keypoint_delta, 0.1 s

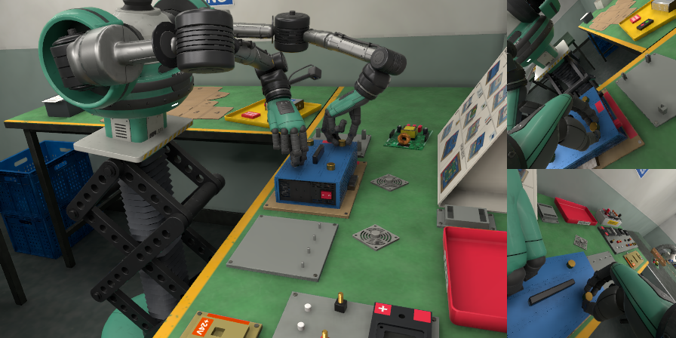R 63 399 937, 0 100 -1, 23 -1 -97, 14, tips 15 31 125, 24 60 126, 6 60 126, -10 40 66, -21 39 59. L 190 401 1036, 1 100 1, 93 0 -36, 13, tips 15 -33 125, 24 -60 125, 7 -63 126, -10 -40 66, -22 -39 59. Base. Camera 492, -3 41 91, 100 8 0

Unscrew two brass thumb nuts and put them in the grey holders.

R500500500497500483506500516t500513497i499497498m500494498r500500500l500500499 L500500501488501512511501485t501491496i499504499m499508498r500500500l501500499 B500500500
